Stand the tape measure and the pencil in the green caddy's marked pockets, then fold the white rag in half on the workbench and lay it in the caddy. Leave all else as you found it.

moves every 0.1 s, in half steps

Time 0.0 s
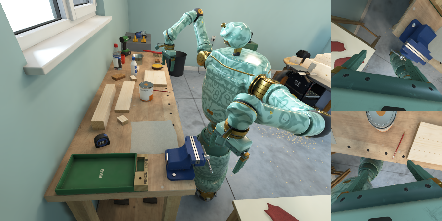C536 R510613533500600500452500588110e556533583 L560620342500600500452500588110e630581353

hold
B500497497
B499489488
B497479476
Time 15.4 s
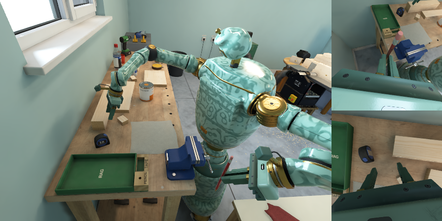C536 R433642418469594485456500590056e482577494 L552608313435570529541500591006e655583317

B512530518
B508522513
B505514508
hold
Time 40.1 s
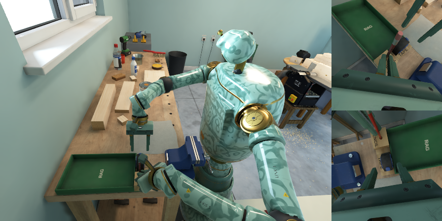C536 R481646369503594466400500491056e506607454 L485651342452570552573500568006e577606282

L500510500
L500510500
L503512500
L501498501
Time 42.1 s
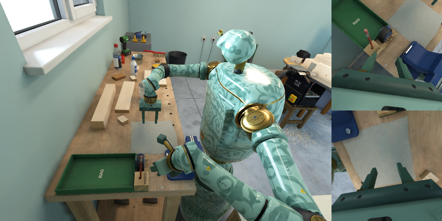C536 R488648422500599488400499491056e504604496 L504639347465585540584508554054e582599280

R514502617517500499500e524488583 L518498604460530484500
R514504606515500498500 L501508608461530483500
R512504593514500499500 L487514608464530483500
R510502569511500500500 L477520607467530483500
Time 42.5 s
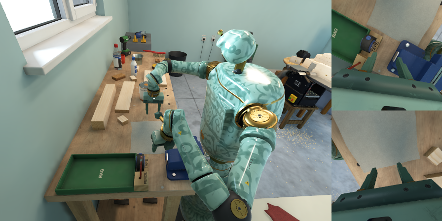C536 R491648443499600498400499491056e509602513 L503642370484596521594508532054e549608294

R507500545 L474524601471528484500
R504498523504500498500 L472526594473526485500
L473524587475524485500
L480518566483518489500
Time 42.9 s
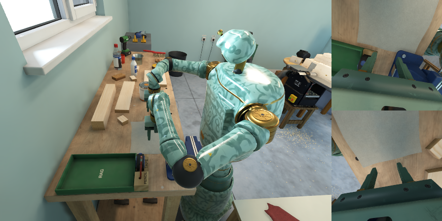C536 R491648447500600500400500491056e511600517 L497647390499600503599501513054e524605318

L487510543490510493500
L495504520496504499500
L499500507500502500500
hold
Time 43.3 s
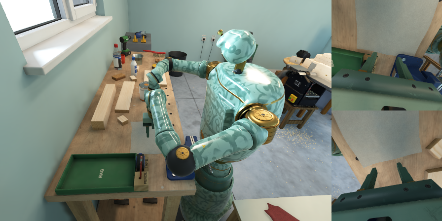C536 R491648447500600500400500491056e511600516 L496648394501600500600499509054e520604326

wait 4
L501500499
hold
hold
hold
R499518499500496500500 L503518506500498500500
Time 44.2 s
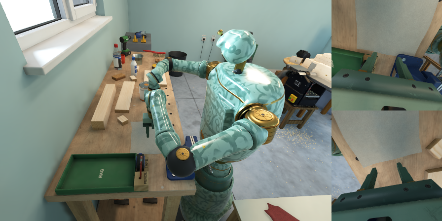C536 R491648447500600500400500491056e511600516 L496648393500600500600499509054e520604326

R497538497499494501500 L506540511499494501500
R494556495499492501500 L506560517499492501500
R494564495500490500500 L506568520500492500500e506554517
R497560494 L506562514500494500500e509552514
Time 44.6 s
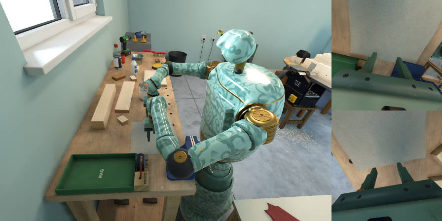C536 R490659446500600500401500485056e512608515 L497660397500600500599500514054e520612329

R497548497500496503500 L504550507
R500538500 L503540503
R503532500 L501532501
R501520499 L501518501
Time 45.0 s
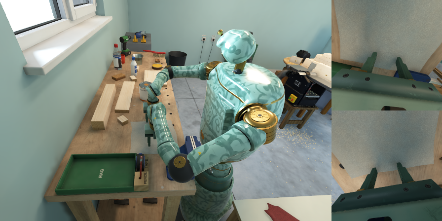C536 R490669446499600500401499484056e513614514 L498669398500600500599500515054e522619330

hold
L501500499
L501500499500498500500
hold
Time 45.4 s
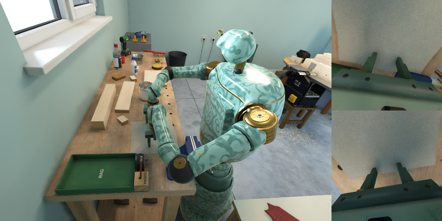C536 R490670446499600500401499484056e513615514 L498671397500600500599500516054e523620330

hold
hold
R501504501 L500502500
R501508501 L500508500
R500508500 L501508501
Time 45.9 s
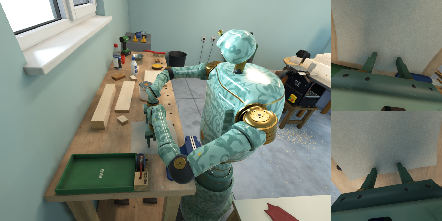C536 R490671446499600500401499484056e514616514 L498671397500600500599500516054e523620330

R500506500 L501506501
R501504499 L501504499
R503504500500500500497 L501506499
R503506500500500500496
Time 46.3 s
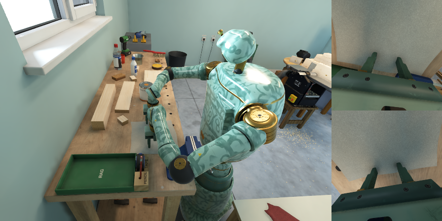C536 R490671446499600500401499484053e514616514 L498672398500600500599500516054e523621330

R500504500
R500504500500500500503
hold
hold
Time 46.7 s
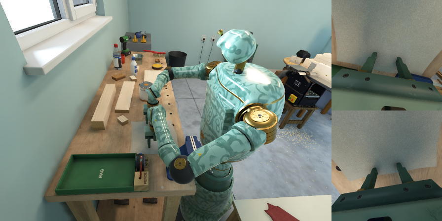C536 R490671446499600500401499484055e514616514 L498672398500600500599500516054e523621330

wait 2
R504504501500500500490 L504504498500500500490
R510504501500500500490 L510504501500500500490
R514504502500500500490 L514504502500500500490
R516504501 L516504501
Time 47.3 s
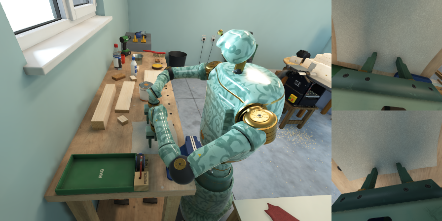C536 R491671446499600500401499484045e514616515 L499672398500600500599501516054e523621330

R516504501500500500490 L516504501
R513504501500500500490 L516504501
R514504502501500499490 L513504501500500500490
R511504502500500500490 L513504501500500500490
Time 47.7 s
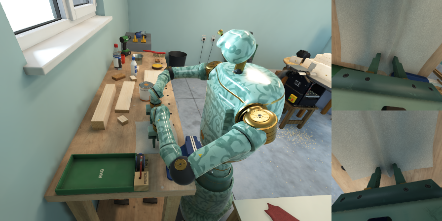C536 R494671446500600500401500484025e514616515 L502672398499600500599501516034e523621329

R509504503500500500490 L508504500500500500490
R506504503500500500490 L506504500500500500490
R504502501500500500490 L503504500500500500490
R501502501501500499493 L503504500501500499490
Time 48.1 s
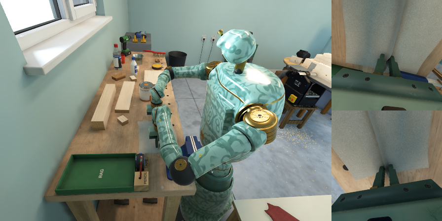C536 R495671446499600500401499484006e515616516 L503672398499600500599501516014e523621329

R500504500501500499493 L501504499500500500493
L501504499499500499493
hold
hold
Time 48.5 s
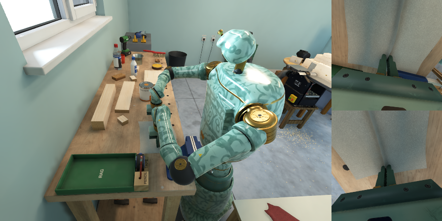C536 R495671446500600500401500484003e514616516 L503672398500600500599500516005e523621329

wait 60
R501502501 L500502500
R501500501
L500500500500500500495
hold
hold
hold
hold
hold
R500498500 L501500499
L501498499
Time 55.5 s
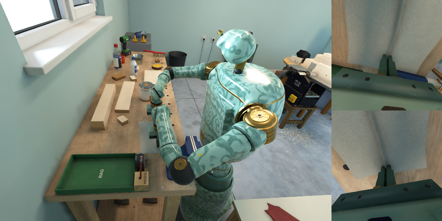C536 R495671446500600500401500484003e514616516 L503672398500600500599500516002e523621329

R500498500500500500495
L500498500
hold
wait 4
R503494500 L501496501
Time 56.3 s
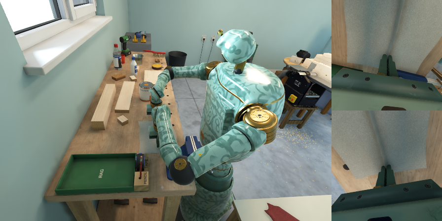C536 R495671446500600500401500484003e514616516 L503672398500600500599500516002e523620329

R506490503 L504492501
R519490509500500497500 L517492508501500496500
R532494516500500492500 L530494514503500491500
R540496521501500487500 L542496523502500489500
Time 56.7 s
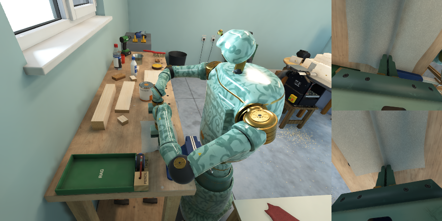C536 R498669448503600500401502484003e515614518 L506670400503600501599497516002e522619330

R545498525502500486500 L548498525501500487500
R543498524502500489500 L546498524501500487500
R538498524502500489500 L540498521501500487500
R533498523504500490500 L536498523501500487500
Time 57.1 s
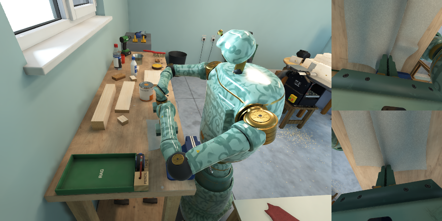C536 R507669452511599500402511484003e518613523 L514670403510600500598490516003e521618332

R531500523503500491500 L539496525502500489500
R529498522503500491500 L539496523502500489500e499510513
R532498521503498491500 L542496523504500487500
R531498523503498491500 L540496524502498489500
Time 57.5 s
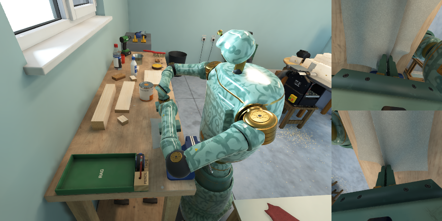C536 R513668455518598501403517484003e520612526 L519670407516599501598484515005e520619335

R529498527503500491500 L541494527501498487500
R528498532504500493500 L542492531502498486500
R525496534504498493500 L544492535504498487500
R524496539505498494500 L542490540504500487500
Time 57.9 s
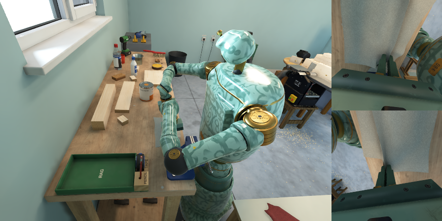C536 R518668458523597500404523484003e523611529 L524669409520598501597480516005e519619338

R520496543505498494500 L538490544504500487500
R516494542 L523490540504498490500
R509494541504498496500 L520490537504498490500
R507494545 L517488540
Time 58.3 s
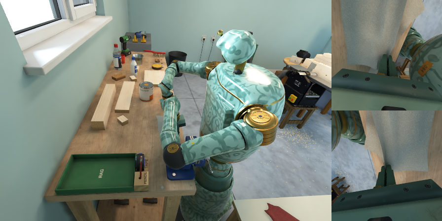C536 R522667464527596501405527484003e527610534 L529668416526597502595474515002e518618344

R506492546 L513490542
R502492542504500498500 L507490537501500496500e498506528
R500494544506498497500 L506490535
R502494548506498497500 L504490537503498497500
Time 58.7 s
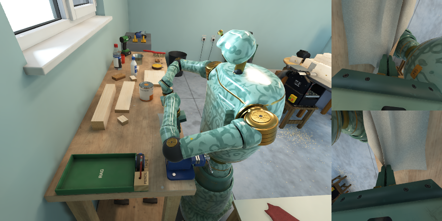C536 R523665471529596500405529484003e532607539 L530666423529596502595471515002e517618351

R502492545 L504492534
R503492532503498497500 L504492528500500497500
R502492524 L504494520
L500496511
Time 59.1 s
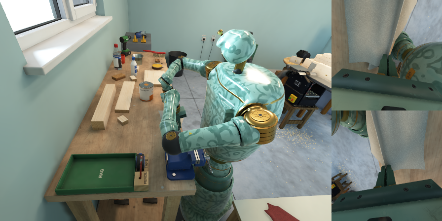C536 R523663478530595502406530484003e536605543 L531664430530595503594469515002e516618357

R502498507
hold
hold
hold
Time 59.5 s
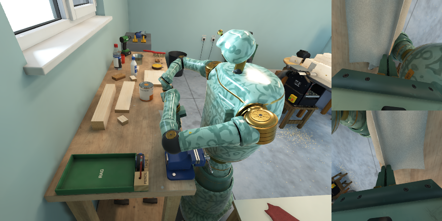C536 R523663479530595502406530484003e537604543 L531664431530595503594469515002e516617357

hold
hold
hold
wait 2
R500482492500504506500 L497484489499502504500
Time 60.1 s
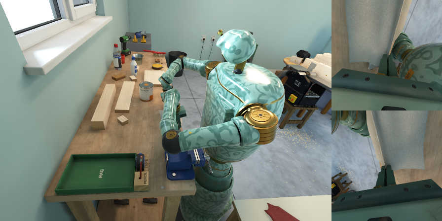C536 R523663479530595502406530484003e537604543 L531664431530595503594469515002e516617357

R499462483502506513500 L492464479499504513500
R500444473502506518500 L490446469499508518500
R502434466501508520500 L490436464498508520500
R500432459501508520500 L490434455496506519500e490438469
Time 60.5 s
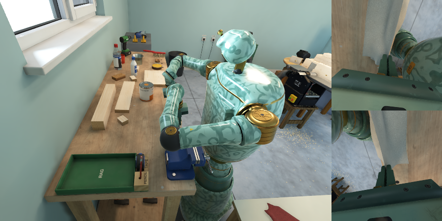C536 R523653474519598502402519489003e534600542 L529654426519598502598481511002e514607353

R500436453501504520500 L491436451496506519500
R499442445499502518500 L495442444496504519500
R496448442498502517500 L496448442498502517500
R490470447498500514500 L490472447498500514500
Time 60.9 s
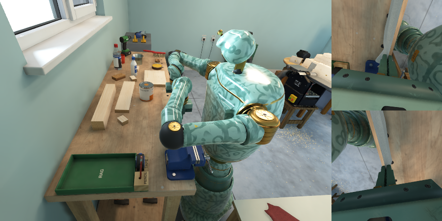C536 R523640463505600501401506491003e524592534 L527641414505600501599495509002e513595343

R479498455500500511500 L480500454496500510500
R464526472 L465526470497500506500e509528470
R451540485500500503500 L451540485e508548483
R440540491e495544490 L439540492e505546488
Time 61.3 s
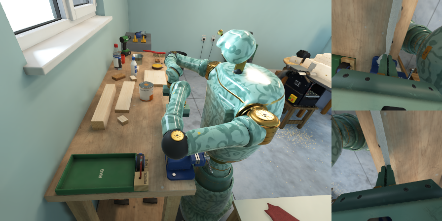C536 R516644456501600501400501492003e518595527 L520645408500600500600500509002e515599336

R433532493 L433532493e507536493
R430528490 L430528490e507534496
R430528490 L430528490e506534500
R432532491 L432534491e506536503
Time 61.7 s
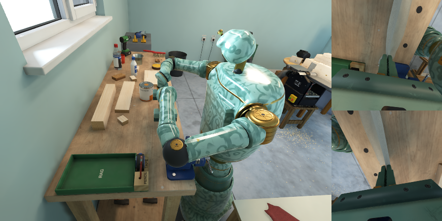C536 R502650454501600501400501491003e516602524 L506651406501600500600499509002e517606335

R435538491 L435538491e506538505
R437542491 L437542491e507540510
R439544492 L439544492e508540512
R439544492 L439544492
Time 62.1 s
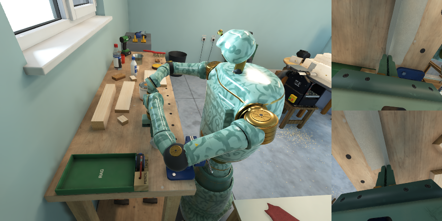C536 R488659452501600501400501491003e514608519 L492660404501600500600499509002e518614337

R439544492 L439544492
R442538492 L442540492
R449532493500500503523 L449532493500500503524
R463522496 L464522494
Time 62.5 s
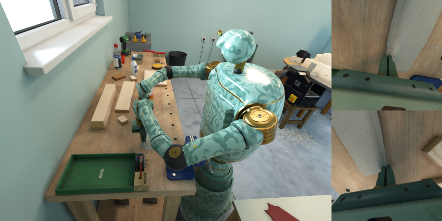C536 R476667451501600501400501491010e512614513 L480668402501600500600499509012e519620342

R476512497 L477512498
R481504496 L482504499
R483500498 L482500499
R479494497 L479494499
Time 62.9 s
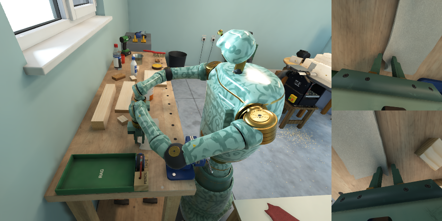C536 R471669450501600501400501491026e511615510 L475670401500600500600500509026e518620344

R477486495499500501510 L477486498500500500510
R484474499 L483474495
R493460502 L494460492
R506442505 L508444488
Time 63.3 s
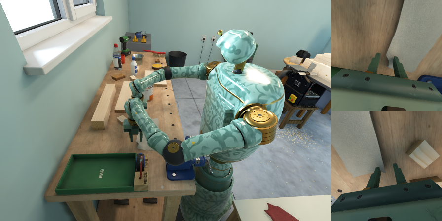C536 R467664450500600500400500491036e510612509 L472665400500600500600500509036e517616344

R514434508 L516434485
R514442508 L518442487
R510458504 L512458490
R506478503 L507478496
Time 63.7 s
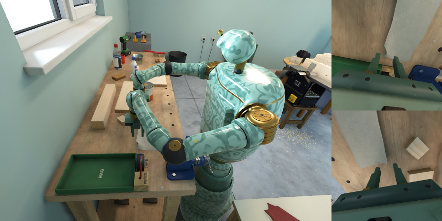C536 R470652451500600500400500491036e509605512 L475653398500600500600500509036e516609339

L503492497
hold
hold
R503518491 L499518507e502520513
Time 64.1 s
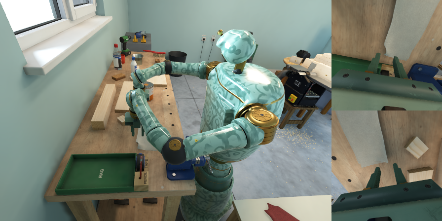C536 R470652451500600500400500491036e509604512 L475652397500600500600500509036e516608339

R501538484500502500500 L493538516500502500500
R502554480 L491556522500504500500
R502560480500502500500 L492560523
R502554483 L495554517500502503500
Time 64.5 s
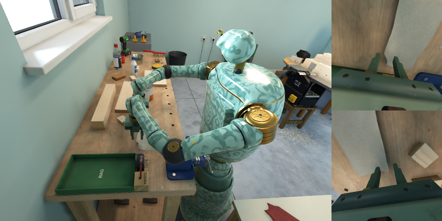C536 R470664447501600501400501493036e509610508 L473664402501600500600499507036e517616345

R503544491499502501500 L497544509
R503536497 L499536504
R500530500 L501530501
R500516500 L500518500
